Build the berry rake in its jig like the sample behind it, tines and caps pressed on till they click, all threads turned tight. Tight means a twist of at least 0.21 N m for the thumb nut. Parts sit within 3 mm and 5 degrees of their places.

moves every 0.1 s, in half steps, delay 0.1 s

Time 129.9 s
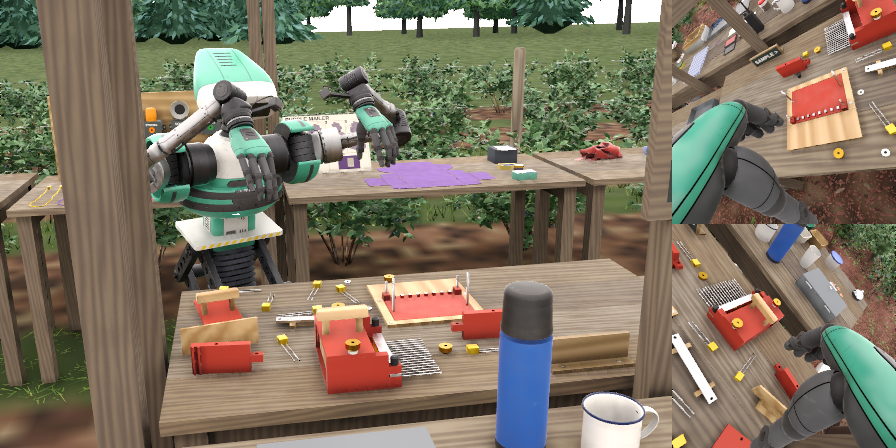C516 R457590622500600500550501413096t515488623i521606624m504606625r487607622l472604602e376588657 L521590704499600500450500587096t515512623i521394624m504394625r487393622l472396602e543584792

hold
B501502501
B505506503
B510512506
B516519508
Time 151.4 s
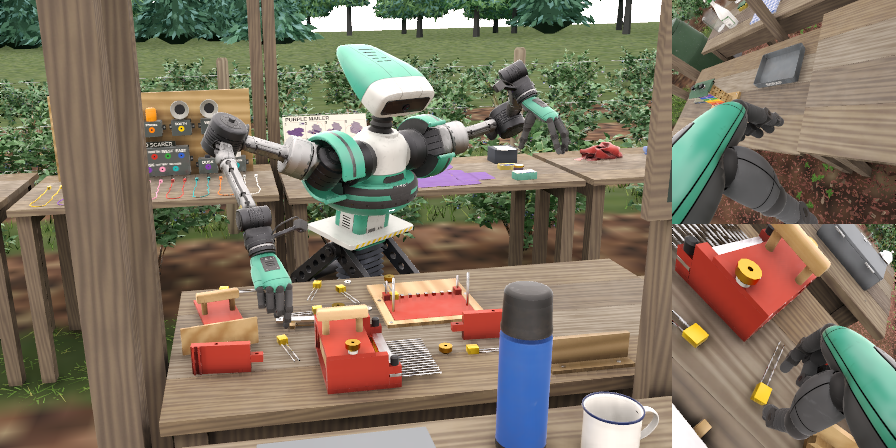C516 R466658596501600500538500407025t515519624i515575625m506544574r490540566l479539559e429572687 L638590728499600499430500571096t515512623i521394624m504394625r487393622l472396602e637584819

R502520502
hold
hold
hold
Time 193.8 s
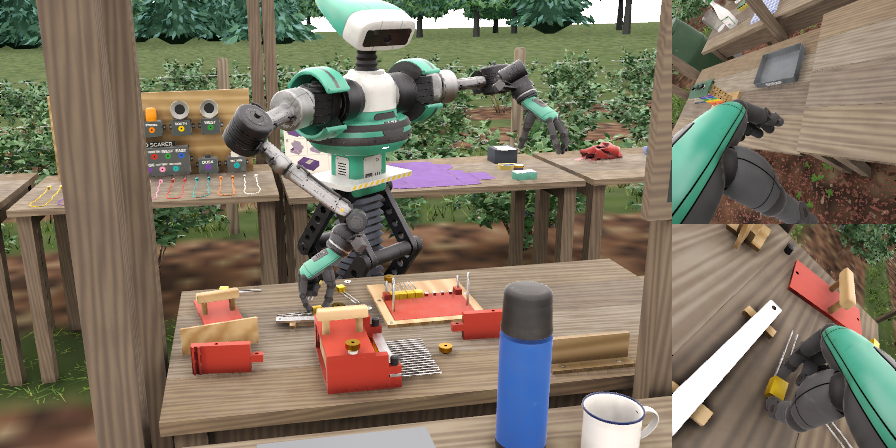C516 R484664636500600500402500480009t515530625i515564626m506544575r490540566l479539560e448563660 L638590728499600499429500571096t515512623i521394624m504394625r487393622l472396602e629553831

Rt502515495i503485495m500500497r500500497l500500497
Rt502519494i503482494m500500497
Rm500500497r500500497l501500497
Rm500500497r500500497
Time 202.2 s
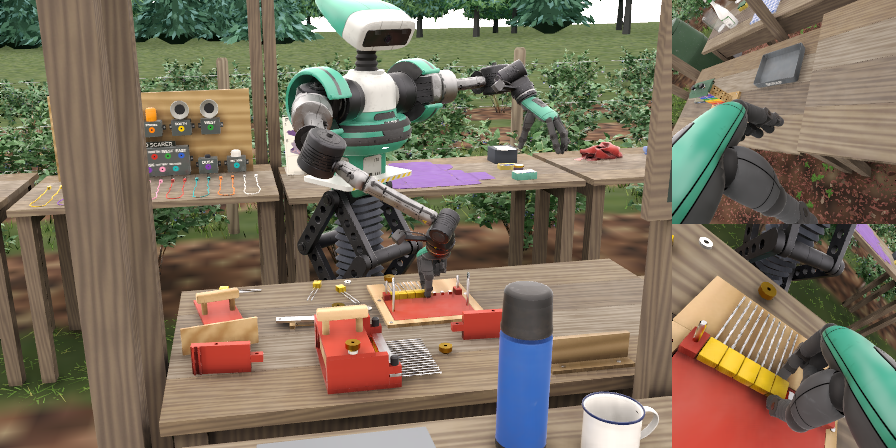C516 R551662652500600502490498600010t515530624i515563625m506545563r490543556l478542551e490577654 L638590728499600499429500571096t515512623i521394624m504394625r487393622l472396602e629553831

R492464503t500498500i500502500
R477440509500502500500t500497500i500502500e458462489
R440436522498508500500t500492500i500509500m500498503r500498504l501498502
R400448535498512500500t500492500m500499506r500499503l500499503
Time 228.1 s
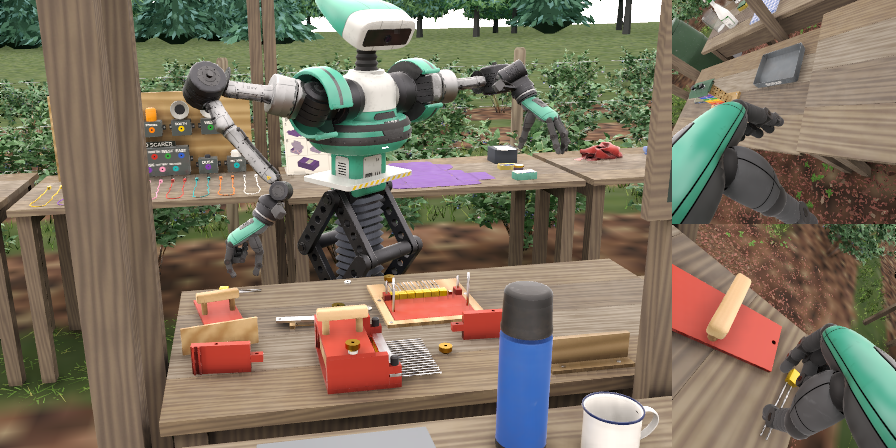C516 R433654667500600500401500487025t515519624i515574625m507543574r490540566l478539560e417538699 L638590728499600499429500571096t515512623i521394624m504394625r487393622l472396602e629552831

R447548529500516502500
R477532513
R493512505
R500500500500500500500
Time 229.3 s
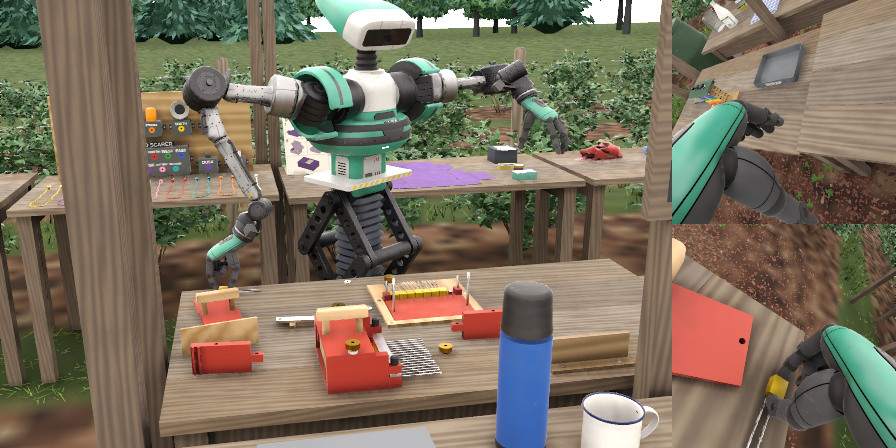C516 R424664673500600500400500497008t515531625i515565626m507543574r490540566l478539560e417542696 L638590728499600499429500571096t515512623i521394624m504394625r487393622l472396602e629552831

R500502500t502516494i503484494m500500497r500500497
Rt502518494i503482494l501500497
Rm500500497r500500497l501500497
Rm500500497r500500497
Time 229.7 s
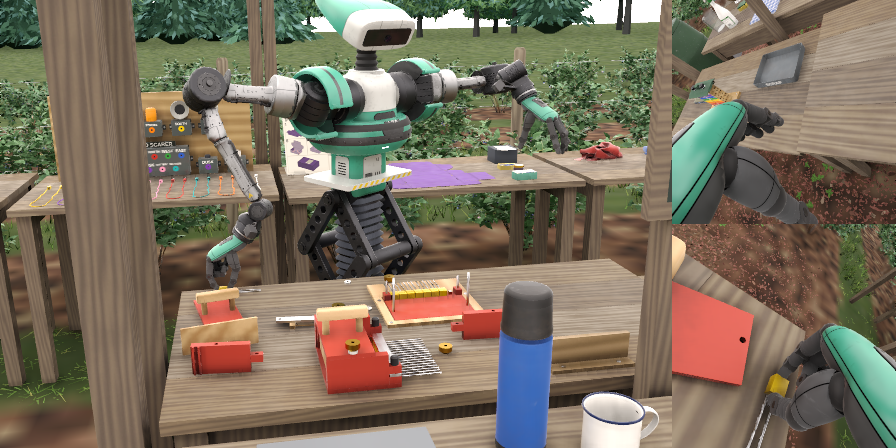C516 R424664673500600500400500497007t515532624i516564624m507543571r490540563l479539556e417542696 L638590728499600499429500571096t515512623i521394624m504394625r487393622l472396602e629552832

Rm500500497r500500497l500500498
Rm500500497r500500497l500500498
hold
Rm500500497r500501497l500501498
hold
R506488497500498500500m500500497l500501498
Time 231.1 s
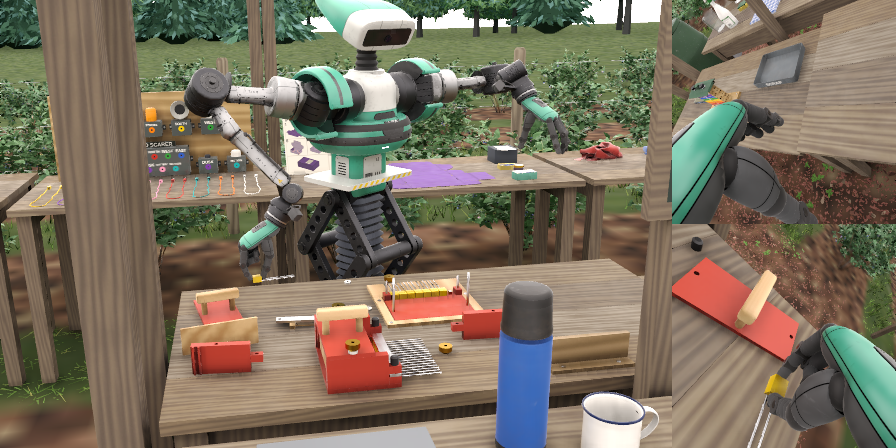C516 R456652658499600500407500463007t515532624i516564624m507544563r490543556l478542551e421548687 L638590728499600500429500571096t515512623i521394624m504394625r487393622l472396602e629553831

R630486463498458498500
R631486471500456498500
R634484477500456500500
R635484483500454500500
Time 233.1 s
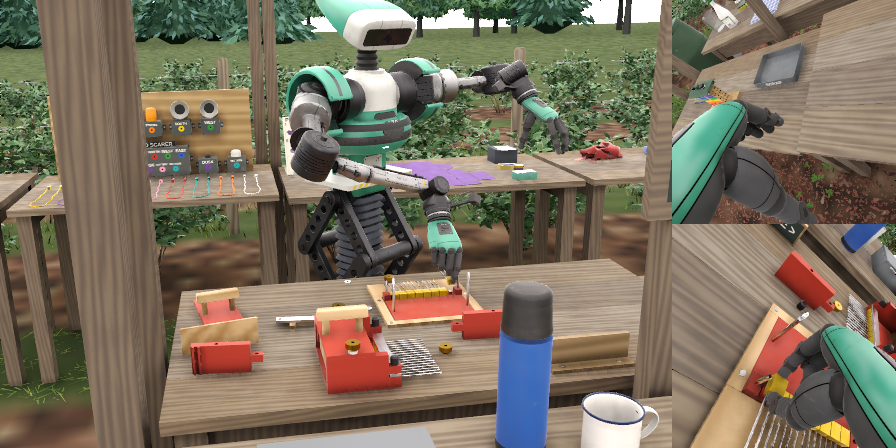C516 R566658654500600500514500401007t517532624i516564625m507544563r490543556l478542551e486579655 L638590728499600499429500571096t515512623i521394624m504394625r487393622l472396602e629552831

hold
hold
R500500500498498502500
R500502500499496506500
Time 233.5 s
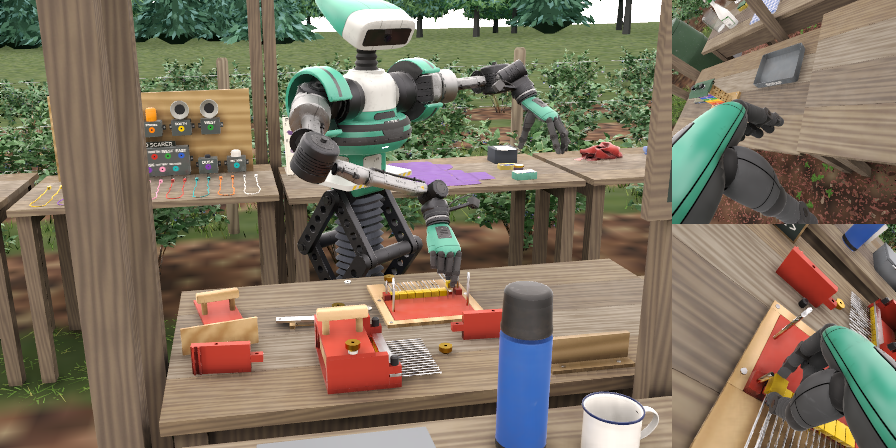C516 R566658654500600500514500401007t517532624i516564625m507544563r490543556l478542551e486579655 L638590728499600499429500571096t515512623i521394624m504394625r487393622l472396602e629552832

R500504500
R500506500498498502500
R500508500
R500510500
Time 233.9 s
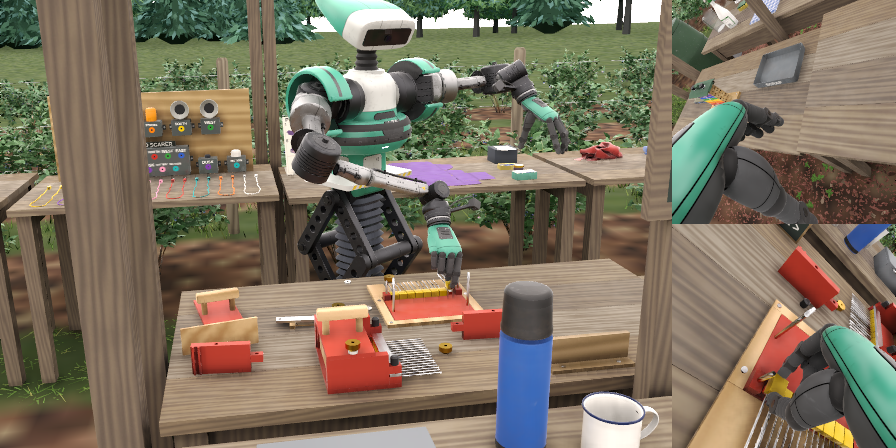C516 R566659654497600499516499401007t517532624i516564625m507544563r490543556l478542551e487579655 L638590728499600499429500571096t515512623i521394624m504394625r487393622l472396602e629552832

R498510500
R498510502
R500508500
R500506500
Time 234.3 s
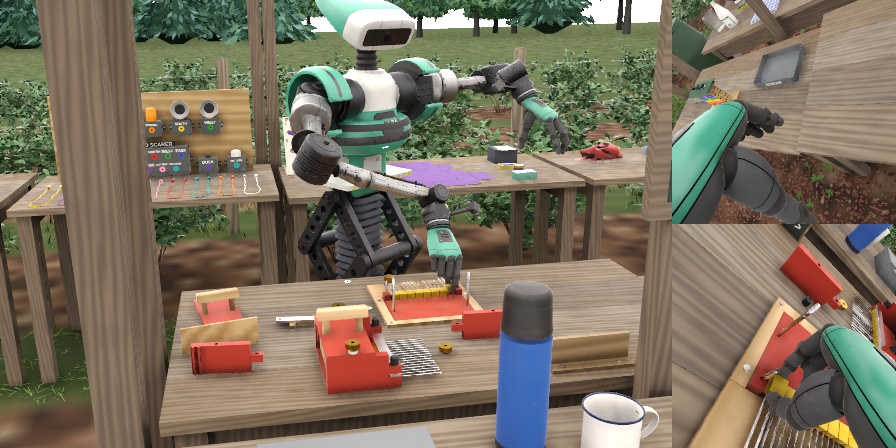C516 R565661654497600499516499401007t517532624i516564625m507544563r490543556l478542551e488580655 L638590728499600499429500571096t515512623i521394624m504394625r487393622l472396602e629552832

hold
hold
R500500500
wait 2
R500508500
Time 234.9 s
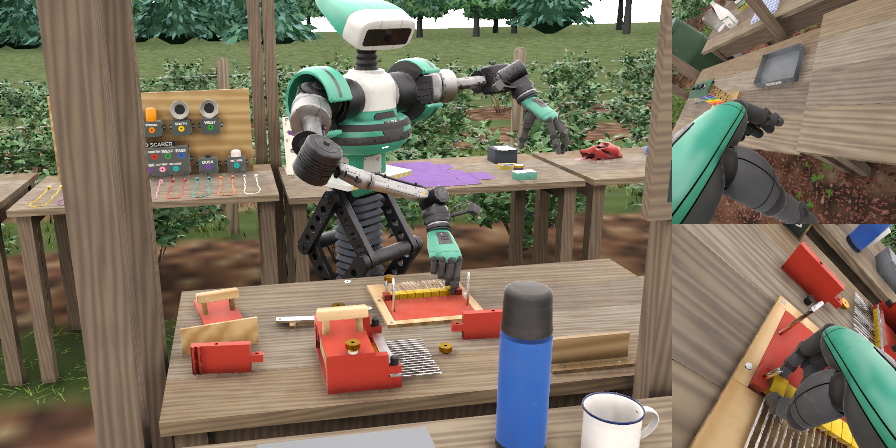C516 R565662654497600499516499401007t517532624i516564625m507544563r490543556l478542551e488581655 L638590728499600499429500571096t515512623i521394624m504394625r487393622l472396602e629552832

R500516500
R500520500
R498522500 L500500500
R498526500
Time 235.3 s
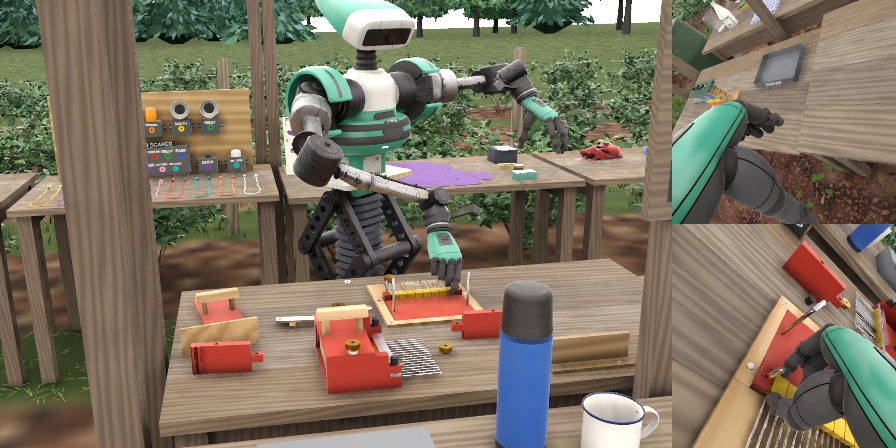C516 R566662654498600498516498401007t515533623i516564625m507544563r490543556l478542551e488581656 L638589729500600499429500571096t515512623i521394624m504394625r487393622l472396602e629552832

Rt501517495
R496526499
R496526499
hold
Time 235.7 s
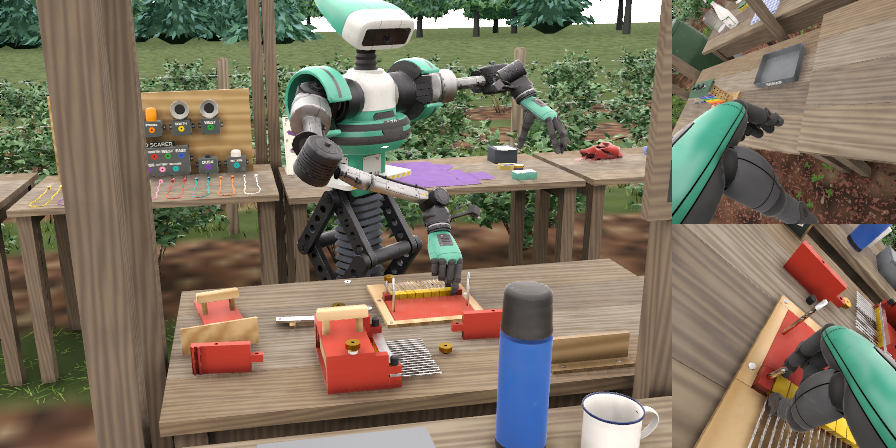C516 R566663655498600499516499401007t514533623i516564625m507544563r490543556l478542551e488582656 L638590729500600499429500571096t515512623i521394624m504394625r487393622l472396602e629552832

hold
R498512498t501508498i501491498
R500500500500500500500t500499500i500499500
R500494500i500501500
R500486500t499498500i500502500
R500468500t500499500i500502500e497482492
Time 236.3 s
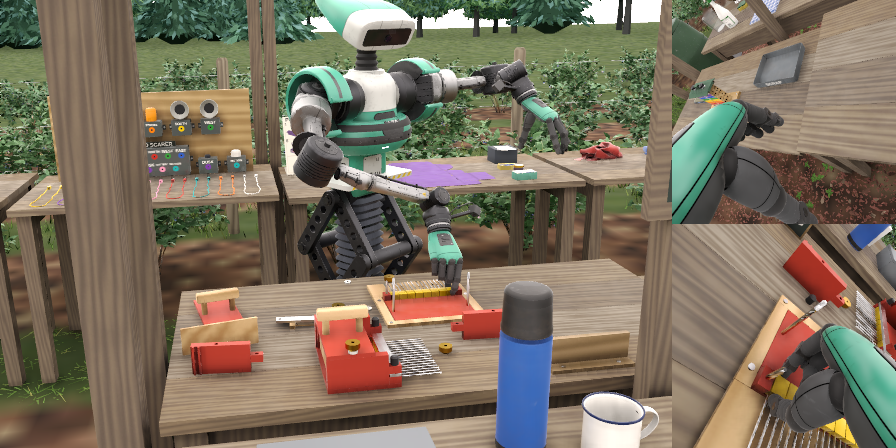C516 R566662654498600499515499401010t514530624i515565625m507544563r490543556l478542551e488581655 L638590728499600500429500571096t515512623i521394624m504394625r487393622l472396602e629552832

R500450500t500498500i500503500e495474491
R500444502t500492500i500506500m500499504r500498504l500499503
R500448500m500500506r500499503
R500468498t501493501m500500506r500498507l501498506
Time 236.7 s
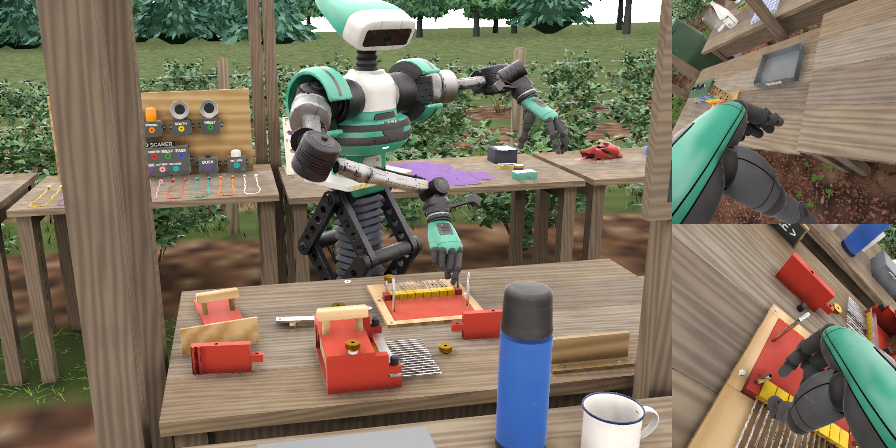C516 R566653655498600498516499401016t514526624i515570625m507544565r490542558l478541552e486577654 L638589728499600499429500571096t515512623i521394624m504394625r487393622l472396602e629552832

Rm499500506l500499503
Ri500501501m499499505r500500504l500500503
Rt500499500r500500502l500500502
Rm500500502r500500502
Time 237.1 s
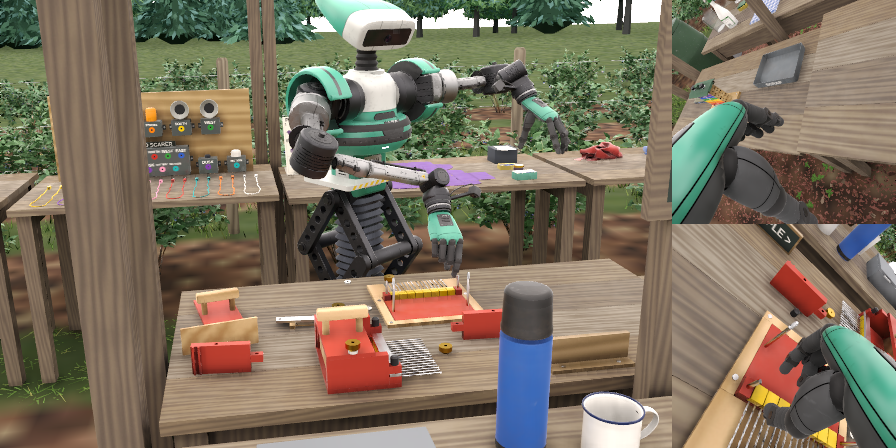C516 R566650654498600499516499401023t515521624i515573625m506543572r490541563l478540557e486576654 L638590728499600499429500571096t515512623i521394624m504394625r487393622l472396602e629552832

Rt500499500i500502500m500501502
Rt500492501i501509501m500501512
Rt500481501i502519501m499513534
Rt500472500i506526499m498543548r500500501l501500501
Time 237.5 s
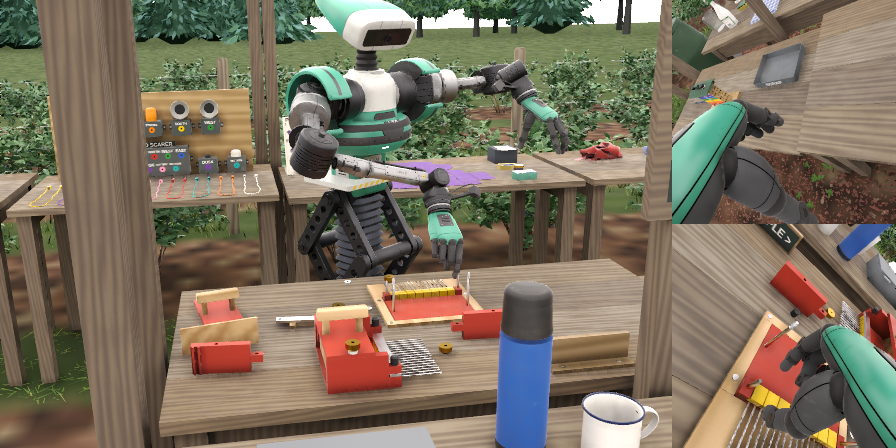C516 R566650654498600499516499401036t515513625i516583627m506544587r490541565l478540558e486576654 L638590728499600499429500571096t515512623i521394624m504394625r487393622l472396602e629552832

Rt500475497i506522497m499558538
Rt500484497i506514497m501546517r500499501
Rm502527502l500499501
hold
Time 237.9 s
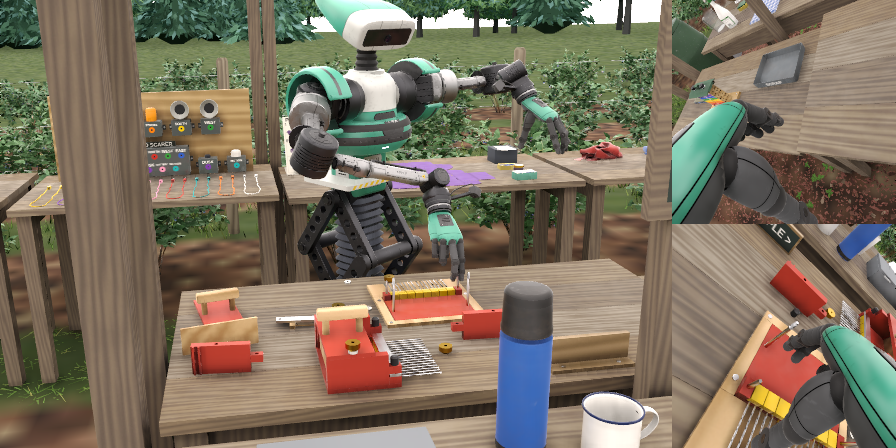C516 R566650654498600499516499401096t515488623i523606624m505601625r490540566l479539559e486576654 L638590728499600499429500571096t515512623i521394624m504394625r487393622l472396602e629552832

hold
hold
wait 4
R500472500t500511501i500490501m500494500
R494444497t500517501i500484501m500488500
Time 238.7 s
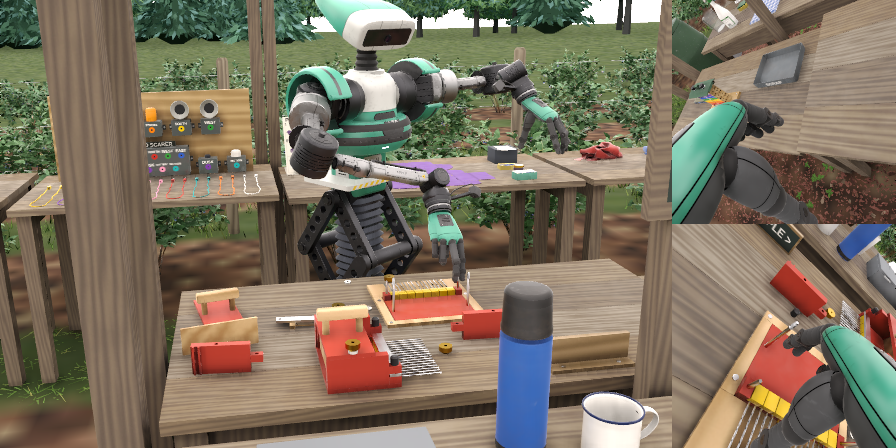C516 R566650654498600499516499401096t515488623i524606624m506606625r490540566l478539560e486576653 L638590728499600499429500571096t515512623i521394624m504394625r487393622l472396602e629552832

R466426484500502500500t500516501i500485501m500488500
R432432470t500514500i500488500m500488500e421456494
R402456458500504500500t500513500i500487500m500488500e392458504
R385488450502504500500t500513500i500488500m500488500e376470520
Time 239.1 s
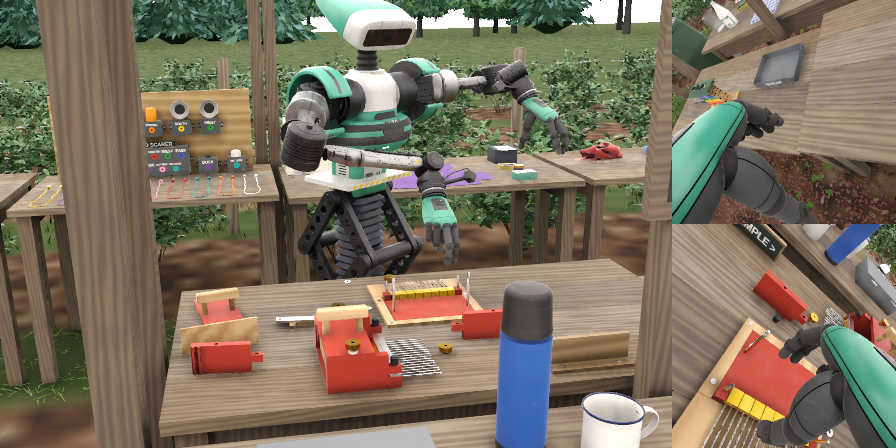C516 R558637651498600498515499401067t515507624i524587625m506591625r490540566l478539560e472568653 L638590728499600499429500571096t515512623i521394624m504394625r487393622l472396602e629553832

R378512447502506500500t500505500i500490500m500488500e373476532
R378522447500506500500t500503500i500495500m500490500e380474542
R381526449500504500500t500502500i500497500m500495500
R380526447500504500500m500496500
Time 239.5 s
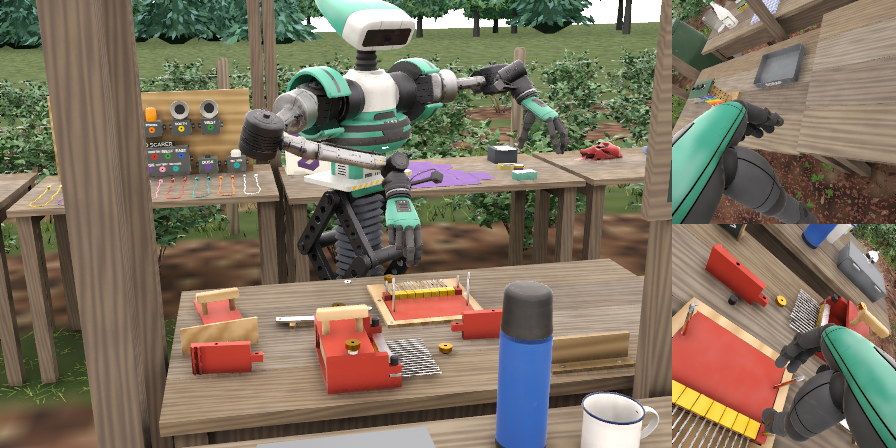C516 R534639640499600499511499401045t515516624i524575625m506577625r490540566l478539560e448563661 L638590728499600499429500571096t515512623i521394624m504394625r487393622l472396602e629553832

R380526447500506500500t500499500m500499500
R378528447500506498500t500505500i500496500m500496500r500501499l500501499
R380530447500504498500t500501500i500499500m500499500r500501500l501500500
R382534449500504500500t500506500i500498500m500497500r500500499
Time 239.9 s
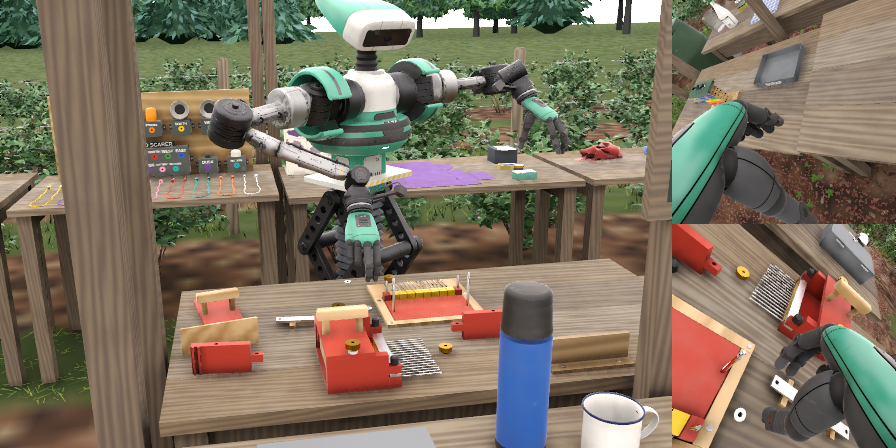C516 R510644630500600500508500400040t515519624i524573625m506573625r490540566l478539559e431557673 L638590728499600499429500571096t515512623i521394624m504394625r487393622l472396602e629553832

R391546453500506500500t500500501i500502500m500501500r500500501
R402560458
R434566470t500498500
R466562484500502500500
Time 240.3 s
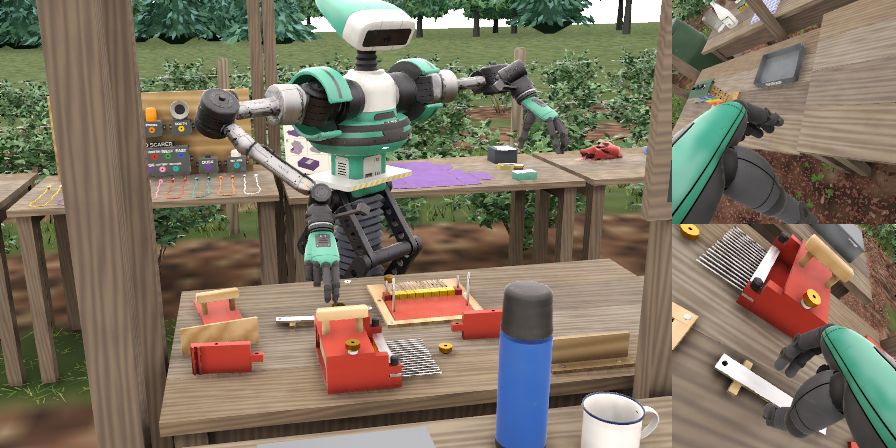C516 R488654621500600500505500400039t515520625i524574625m506574625r490540566l479539560e427555677 L638590728499600499429500571096t515512623i521394624m504394625r487393622l472396602e629553832

R489538495
R498514498
R502500502500500500500
hold
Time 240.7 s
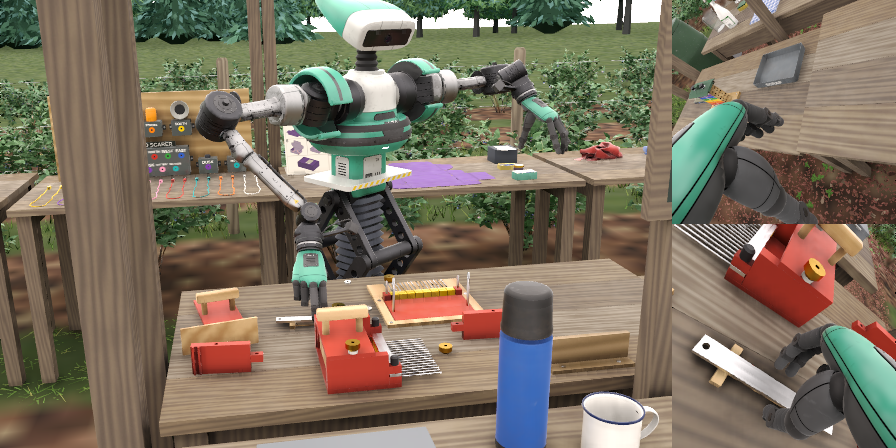C516 R486661620500600500504500400040t515519624i524574625m506574625r490540567l479539560e429556676 L638590728499600499429500571096t515512623i521394624m504394625r487393622l472396602e629553832

R500498500
hold
R500502500t500506500i500494500m500495500
R500508502t500512500i500489500m500489500
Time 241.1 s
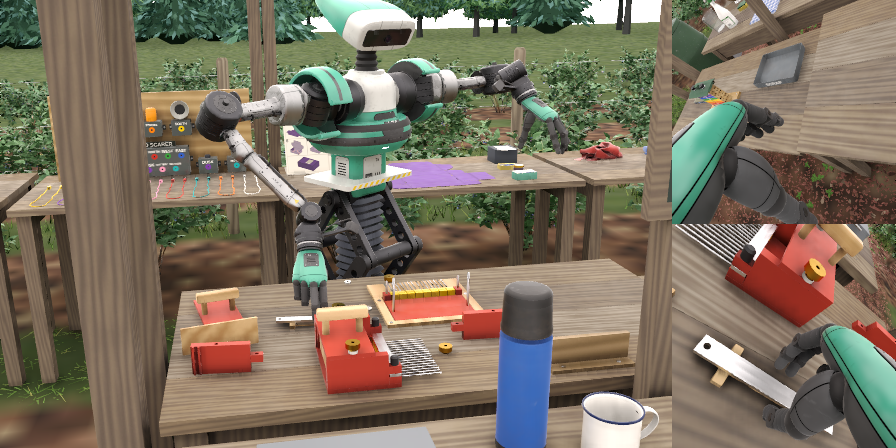C516 R486661620500600500504500400039t515520624i524573625m506573625r490540567l479539560e429556676 L638590728499600499429500571096t515512623i521394624m504394625r487393622l472396602e629553832

R500514502t500512500i500488500m500488500
R498514500i500495500m500493500
R498512500t501504499i500498499m500498499r500500499l500500499
Rt501506498i499498499r500500497l500500498
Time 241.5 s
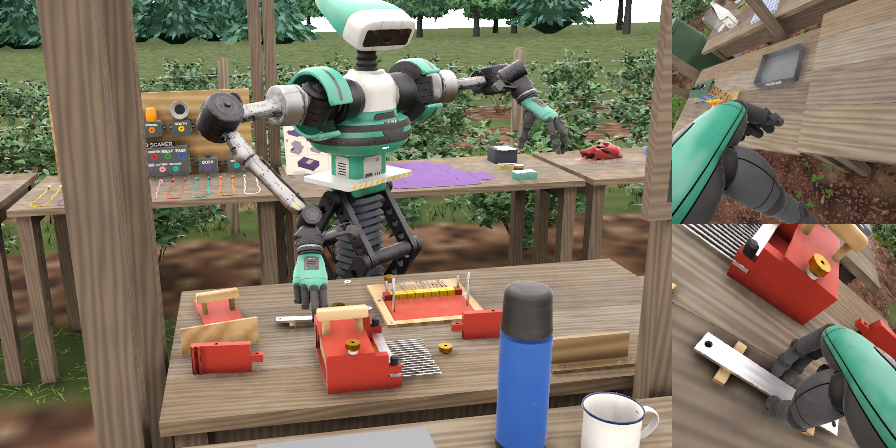C516 R486664620500600500504500400020t515530624i524564625m506564625r490540566l479539559e430557674 L638590728499600499429500571096t515512623i521394624m504394625r487393622l472396602e629553832

Rt501510497i499494498m500495498l500500497
Rt501510497r500500497
Rt501511497i499493498m500494498r500500497l500500498
Rt501512497m500494498r500500497l500501498
Rt501513497i499493499
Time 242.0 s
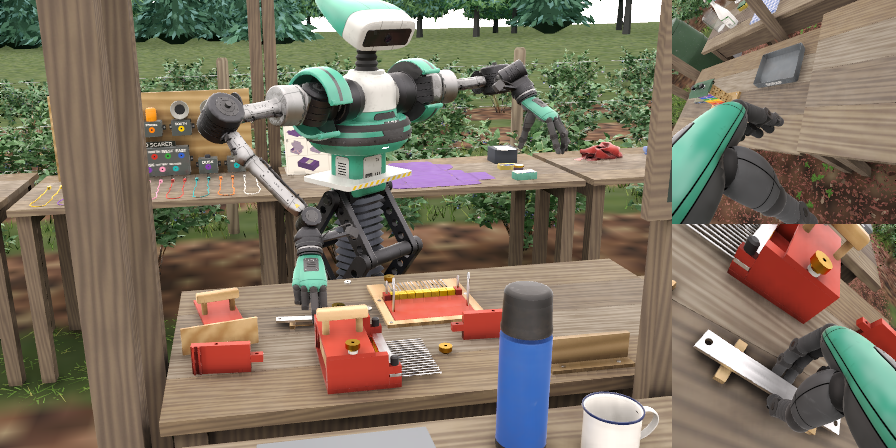C516 R486664620500600500504500400018t515531624i523563625m506563625r490540562l479539556e430557674 L638590728499600499429500571096t515512623i521394624m504394625r487393622l472396602e629553832

Rt501514496i499492498m499493498r500501498l501501498
Rt501515495m499493497r500501498l500501498
Rt501516495i499491497m499492497r500501498
Rt501517494r499501498l500501498
R500496500t501519494i499490497m500491497r499501498
R500472500
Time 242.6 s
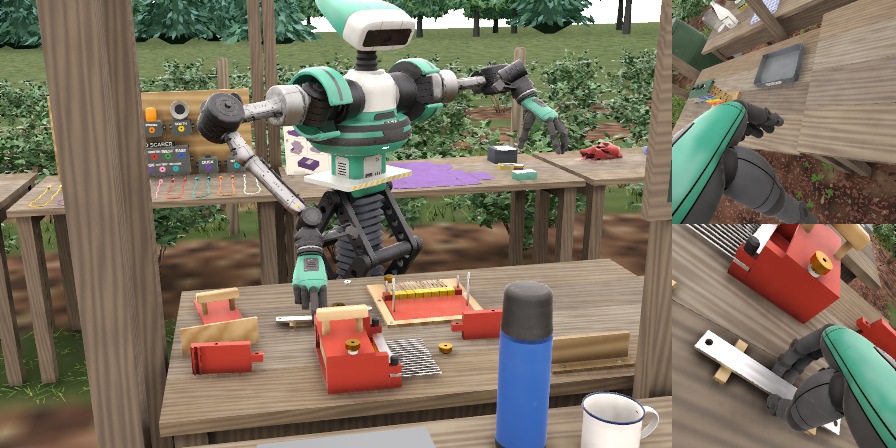C516 R486664620500600500504500400017t515531624i523563625m506563625r490542558l479541553e430557674 L638590728499600499429500571096t515512623i521394624m504394625r487393622l472396602e629553832

R502442500t502520493m500490496r500501498l500501499
R515408506e465478541
R533394518500498500500
R567408536500496500500
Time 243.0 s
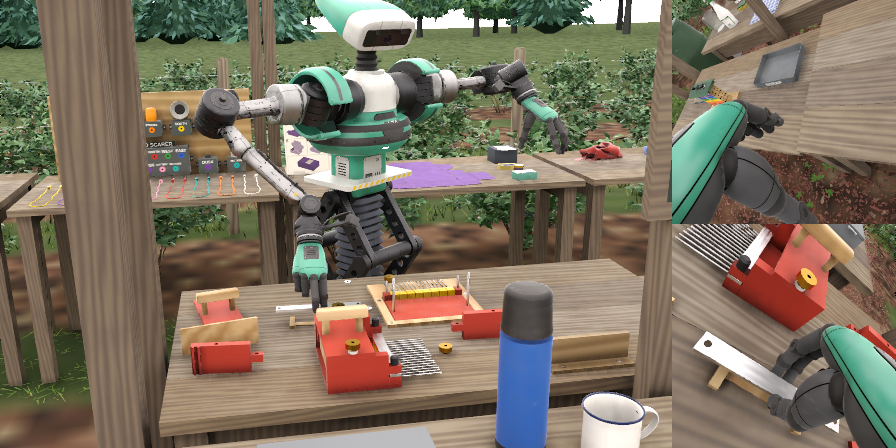C516 R488651621500600500504500400017t515531624i524563625m506563625r490543557l478542552e424554681 L638590728499600499429500571096t515512623i521394624m504394625r487393622l472396602e629552832

R595438548500494500500
R616466558500494500500
R621482559500494500500
R621490561502494500500
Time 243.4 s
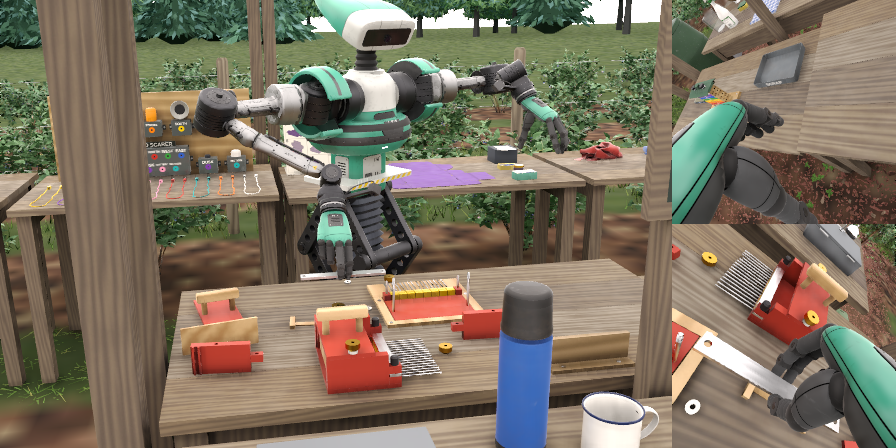C516 R506640631500600499508499400017t515531624i524563625m506563625r490543556l478542552e431557674 L638590728499600499429500571096t515512623i521394624m504394625r487393622l472396602e629552832

R621492561502494500500
R621498563500494500500
R619506561500492500500e609542438
R612526558e618542447
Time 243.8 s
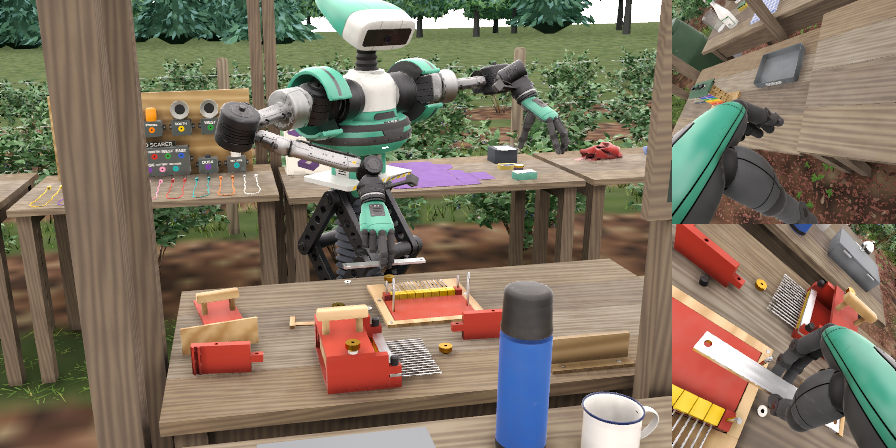C516 R533639644500600500513500401017t515531624i524563625m506563625r490543556l478542552e449565660 L638590728500600499429500571096t515512623i521394624m504394625r487393622l472396602e629552832

R601544552502494498500e614542461
R569558536e584538479
R533558518
R507538505
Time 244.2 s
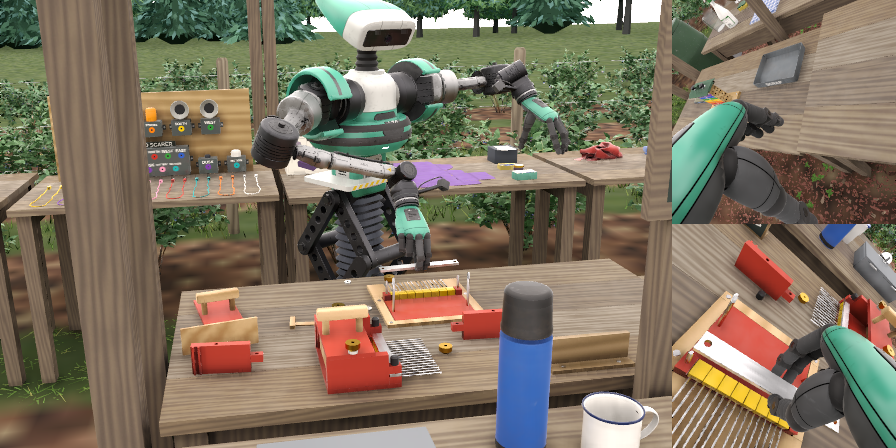C516 R548648651500600500515500401017t515531624i524563625m506563625r490543556l478542552e466572655 L638590728499600499429500571096t515512623i521394624m504394625r487393622l472396602e629552832

hold
hold
R500500500
hold
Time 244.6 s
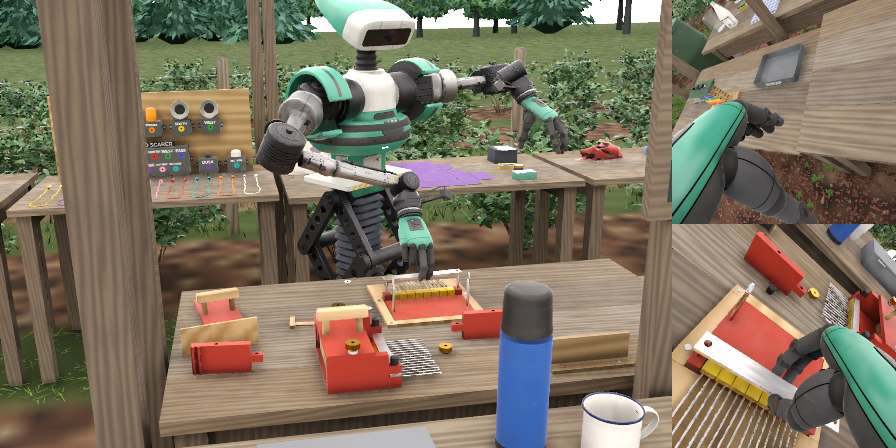C516 R548651652501600500515500401017t515531624i524563625m506563625r490543556l478542552e467573655 L638590728500600499429500571096t515512623i521394624m504394625r487393622l472396602e629552832

R500500500498502502500
R500498500496504502500
R500500502496504502500
R500502502
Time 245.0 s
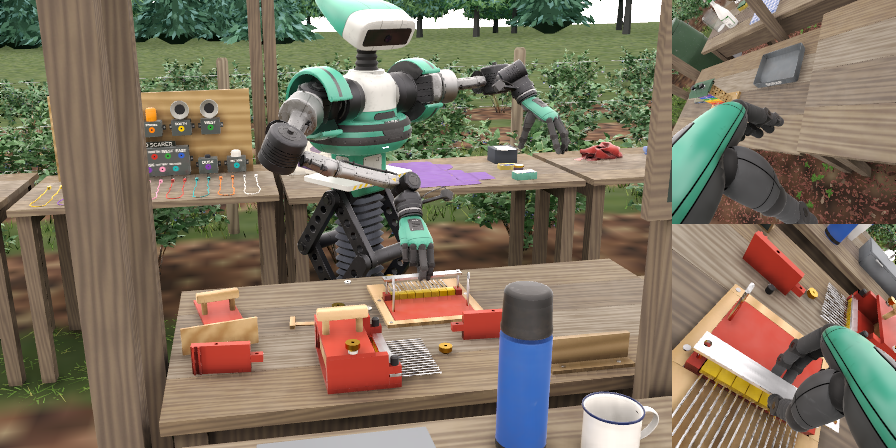C516 R548651652500600499514499401017t515531624i524563625m506563625r490543556l478542552e468574655 L638590728499600499429500571096t515512623i521394624m504394625r487393622l472396602e629552832

R500504500
R500506500
R500508500
R500510500
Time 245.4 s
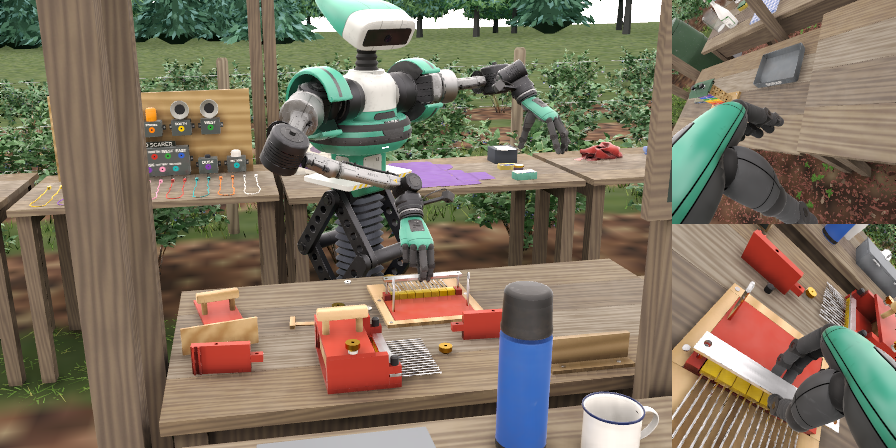C516 R548653652499600499513499401017t515531624i524563625m506563625r490543556l478542552e469574655 L638590728499600499429500571096t515512623i521394624m504394625r487393622l472396602e629552832

R500508500
hold
hold
hold
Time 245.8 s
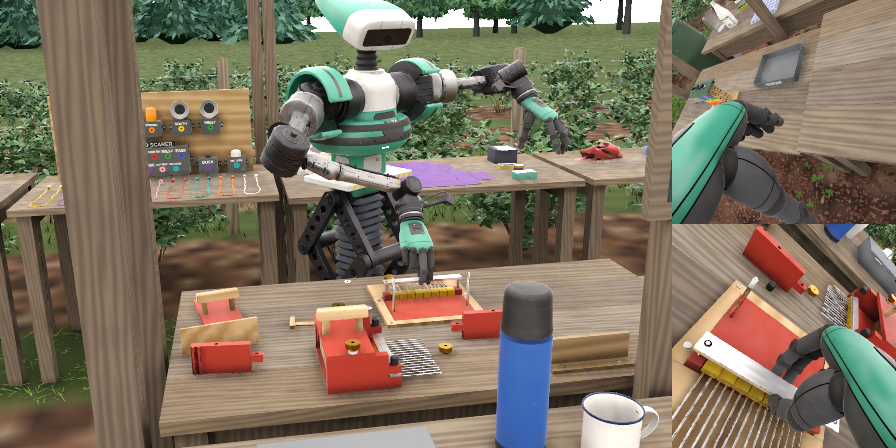C516 R548654652499600499513499401017t515531624i524563625m506563625r490543556l478542552e469575655 L638590728499600499429500571096t515512623i521394624m504394625r487393622l472396602e629552832

R500512500
R500524500
R498532500t503519493r500501499l500500499
R500528500
R500520500
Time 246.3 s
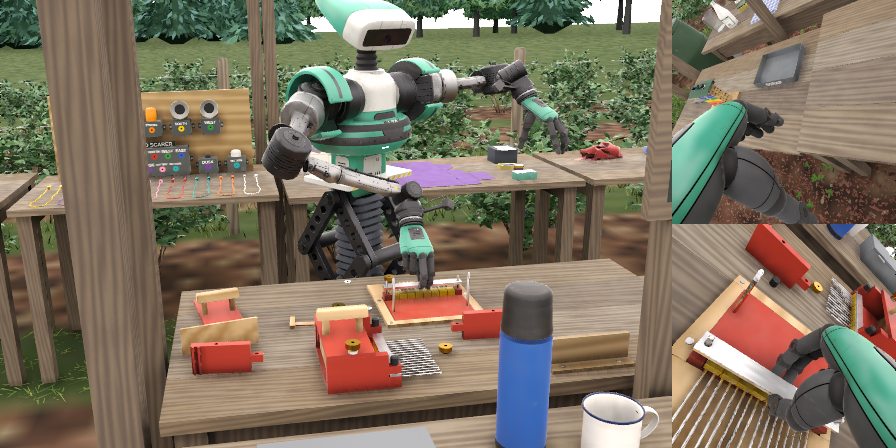C516 R548659652499600499513499401017t515531624i524563625m506563625r490543556l478542551e470577655 L638590728499600499429500571096t515512623i521394624m504394625r487393622l472396602e629552832

R500512502
hold
hold
hold
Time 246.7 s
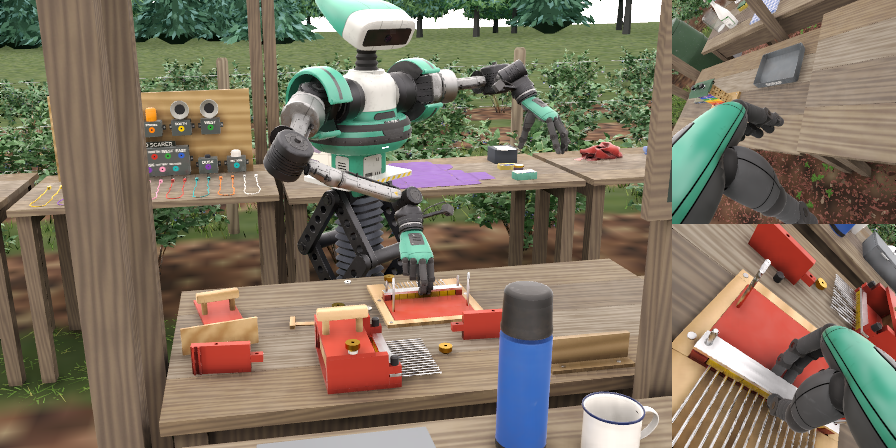C516 R548661652499600498513498401017t515531624i524563625m506563625r490543556l478542551e471578655 L638590728499600499429500571096t515512623i521394624m504394625r487393622l472396602e629552832

R500500500t502515496i499492498m499492497
R500498500t501505499i500497499m500497499
Rt500499500i500501500m500501500
Rt500499500i500502500
R500496500t500499500i500502500m500502500
R500486500t500498500i500502500m500502500
R500462500t500495500i500506500m500507500r500499501l500499501
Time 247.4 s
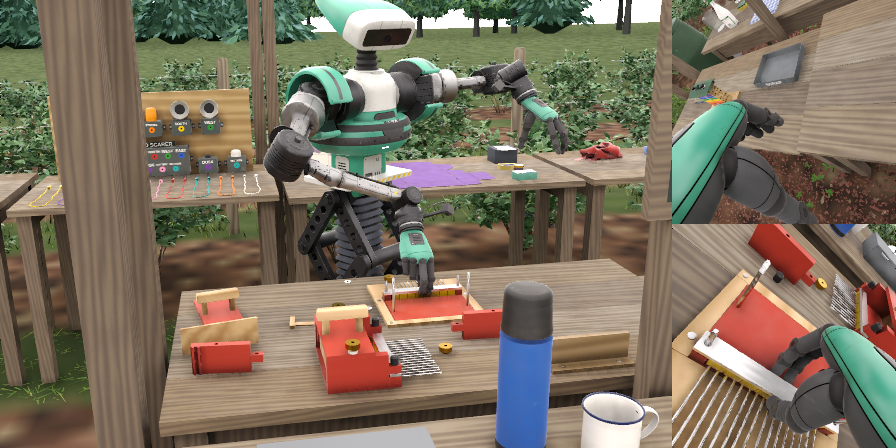C516 R548660652499600499513499401022t515528624i524565625m506565625r490543556l478542551e471577655 L638590728499600499429500571096t515512623i521394624m504394625r487393622l472396602e629552832

R498436500t500492500i500508500m500508500r500499502e485474496
R498404500r500498506l501498505e479458493
R500378500r500499504l501499504e475450493
R500364500r500498507l501499506
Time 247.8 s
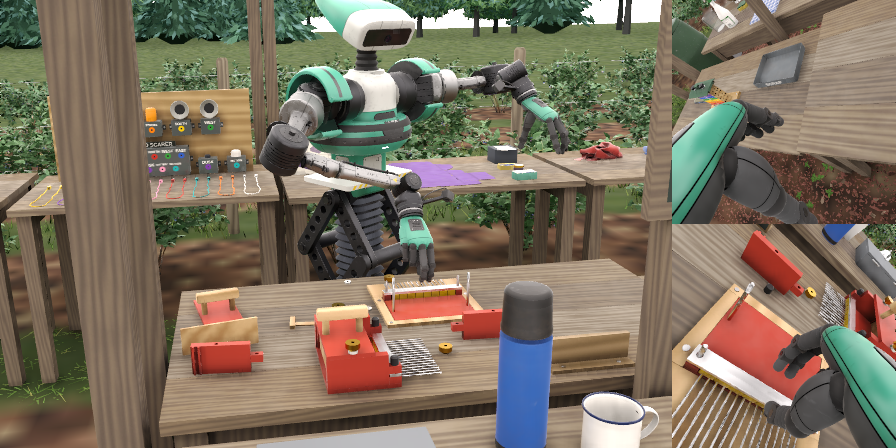C516 R548642652500600498513498401037t515521624i524573625m506573625r490541560l478540555e467570654 L638590728499600499429500571096t515512623i521394624m504394625r487393622l472396602e629553832

R500360500r500499505
R498362500502500500500l501499504
R498362498r500500502l500500502
R500362498l500500501e498454498
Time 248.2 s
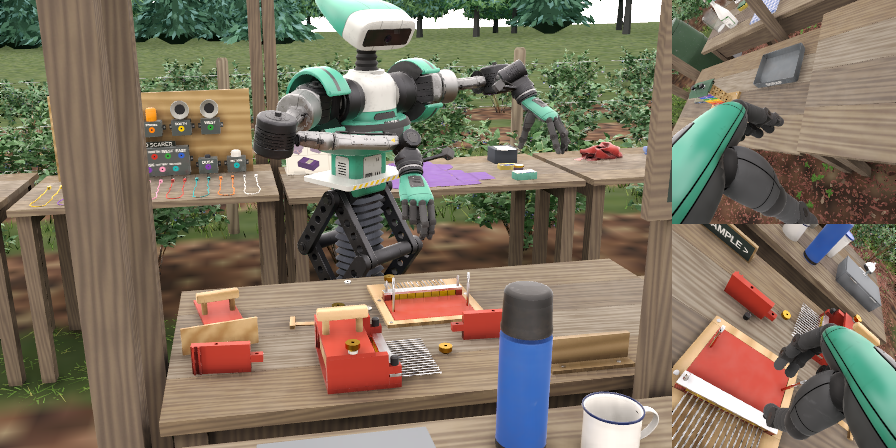C516 R548618652500600499513499401038t515520624i524573625m506573625r490540565l479539559e462562654 L638590728499600499429500571096t515512623i521394624m504394625r487393622l472396602e629552832

R500370500e506456497
R500402500e504468498
R500442500e506480499
R500476500e504490499
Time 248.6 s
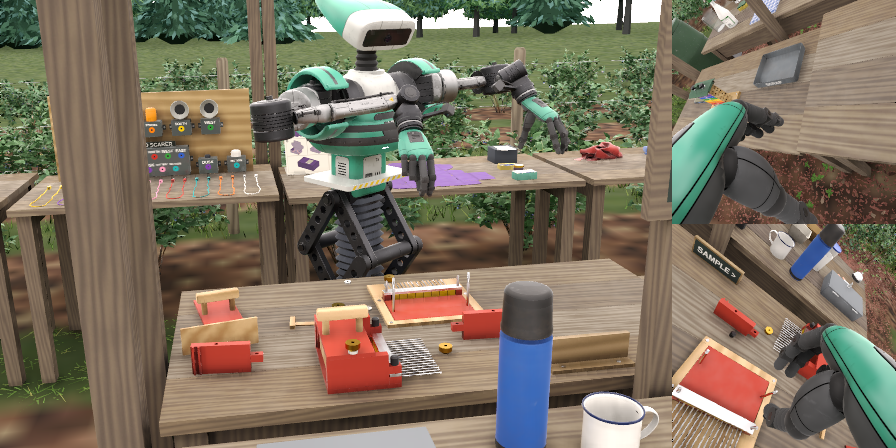C516 R548596652500600499513499401038t515520624i524573625m506573625r490540566l478539559e463555654 L638590728499600499429500571096t515512623i521394624m504394625r487393622l472396602e629552832

Re502498500
hold
hold
hold
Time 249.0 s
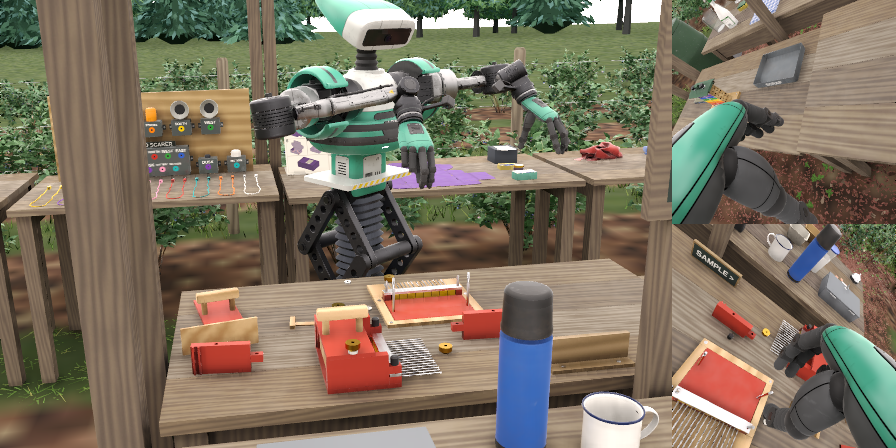C516 R548594652500600499513499401038t515520624i524573625m506573625r490540566l478539559e463555654 L638590728499600499429500571096t515512623i521394624m504394625r487393622l472396602e629552832

R500502500e502506500 L500502500
R500514500502500500500e504530499 L500514500e502526498
R500530500e506558497 L500530500e503550496
R502544498e507574495 L500546500e505566495
R502556498e507582495 L502556500e505572495
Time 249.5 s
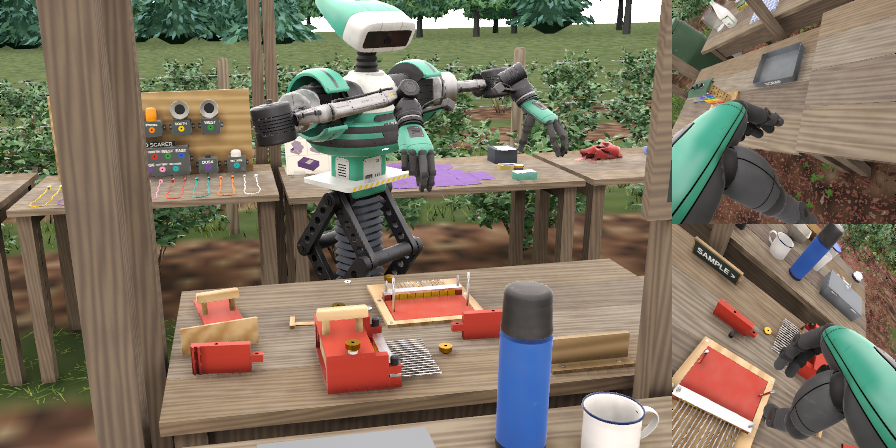C516 R548598652500600500513500401038t515520624i524573625m506573625r490540566l478539559e464564653 L638594728499600499429500571096t515512623i521394624m504394625r487393622l472396602e630560831

R502558498e507582495 L502556498e505572495
R500554500e507578495 L502552500502500500500e505568493
R498550500e507572495 L500550500e505566493
R498546502e507568495 L498546500e505562495
